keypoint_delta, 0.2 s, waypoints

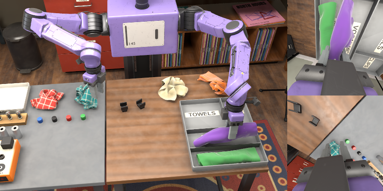R -226 1046 1025, 1 100 -9, -51 -7 -86, 33. L 320 1072 819, 1 98 -17, -6 17 98, 38. Base. Camera 1177, -2 72 69, 100 2 0

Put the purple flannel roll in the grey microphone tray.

R500500500 L509511508486498491487499501 B500500500
